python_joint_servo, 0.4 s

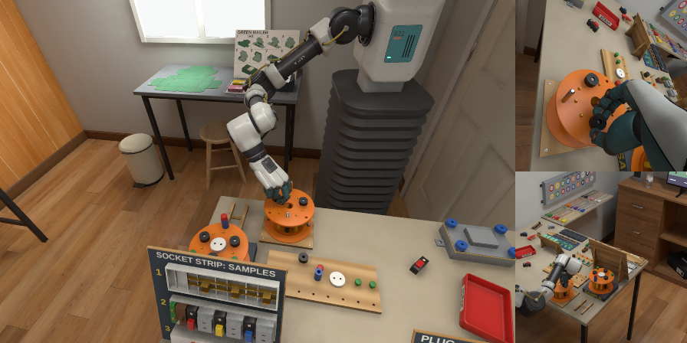R joints 6 55 102 81 -74 -42, 426 -395 114, -1 0 -100, 63 78 -1, 19, tips 15 32 123, 24 66 125, 6 66 125, -10 40 60, -21 40 54. Torso joints 387. Base. Camera 978 -399 685, -76 -6 -65, -5 100 -4
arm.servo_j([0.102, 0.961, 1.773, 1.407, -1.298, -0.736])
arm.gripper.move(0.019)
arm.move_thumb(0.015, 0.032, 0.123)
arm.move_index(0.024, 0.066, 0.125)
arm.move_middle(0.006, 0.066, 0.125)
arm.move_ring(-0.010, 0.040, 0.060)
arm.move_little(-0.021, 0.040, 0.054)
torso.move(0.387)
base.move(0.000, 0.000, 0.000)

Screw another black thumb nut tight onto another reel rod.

arm.servo_j([-0.147, 0.996, 2.013, 0.888, -1.014, 0.153])
arm.gripper.move(0.004)
arm.move_thumb(0.016, 0.045, 0.119)
arm.move_index(0.023, 0.058, 0.123)
arm.move_middle(0.006, 0.056, 0.122)
arm.move_ring(-0.010, 0.041, 0.057)
arm.move_little(-0.021, 0.041, 0.052)
